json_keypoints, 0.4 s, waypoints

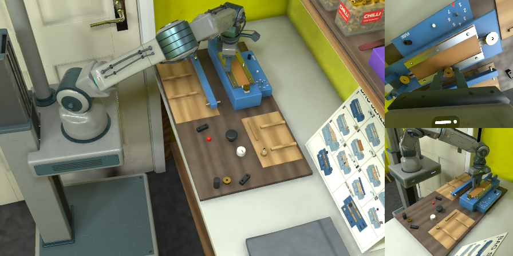R 582 170 107, 0 0 -100, -27 -96 0, 28. Camera 217 -1179 1383, 11 64 -76, 98 -17 0
{"arm": {"points": [582.7, 170.3, 226.8, 588.7, 193.4, 106.8, 575.9, 146.9, 106.9]}}

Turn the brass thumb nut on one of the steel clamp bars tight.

{"arm": {"points": [583.1, 171.5, 226.4, 585.7, 180.9, 106.4, 579.6, 161.8, 106.4]}}
